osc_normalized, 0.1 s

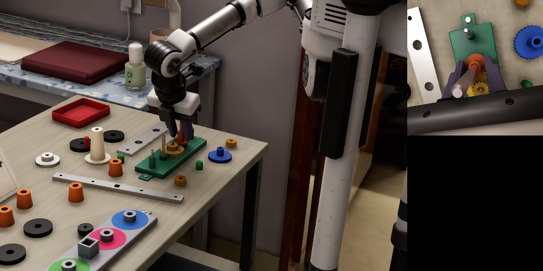R 620 16 48, 12 -37 -92, -96 -29 -1, 28. Base. Camera -397 1015 716, 62 -66 -43, -71 -70 4

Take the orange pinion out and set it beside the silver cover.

[-0.002, -0.002, 0.001, 0.005, 0.005, 0.000, 1.00, 0.000, 0.000, 0.000]
